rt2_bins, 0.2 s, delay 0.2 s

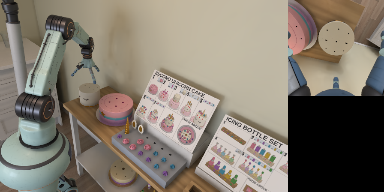R 313 456 147, 0 0 -100, -13 99 0, 142, tips 0 -109 127, 94 55 129, -93 54 131. Base. Camera 58 -828 845, 41 74 -54, 90 -43 8

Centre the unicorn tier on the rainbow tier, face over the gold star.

0 127 128 97 128 128 128 0 128 131 130 126 128 129 128 128 128 128 128 128
